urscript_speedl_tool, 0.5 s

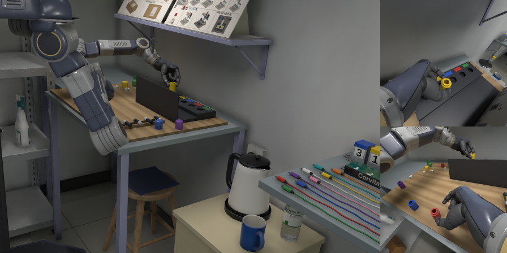R -346 445 1509, -51 71 49, 69 0 72, 26, tips 15 18 124, 15 75 125, 6 44 74, -10 40 66, -21 39 60. L -44 422 1719, 23 71 -67, -94 -1 -34, 14, tips 16 -25 124, 16 -64 126, 6 -45 63, -11 -42 56, -22 -41 51. Base. Camera 1368, 3 34 94, 100 -8 0

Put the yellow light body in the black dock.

speedl(in_tool([0.000, 0.000, 0.000, 0.00, 0.00, 0.00]), a=5) # right
rq_move(184) # right
set_thumb([0.000, 0.000, 0.000]) # right
set_index([0.000, 0.000, 0.000]) # right
set_middle([0.000, 0.000, 0.000]) # right
set_ring([0.000, 0.000, 0.000]) # right
set_little([0.000, 0.000, 0.000]) # right
speedl(in_tool([-0.018, -0.035, 0.024, 0.05, 0.01, -0.03]), a=5) # left
rq_move(254) # left
set_thumb([0.000, 0.000, 0.000]) # left
set_index([0.000, 0.000, 0.000]) # left
set_middle([0.000, 0.000, 0.000]) # left
set_ring([0.000, 0.000, 0.000]) # left
set_little([0.000, 0.000, 0.000]) # left
set_base([0.000, 0.000, 0.000])
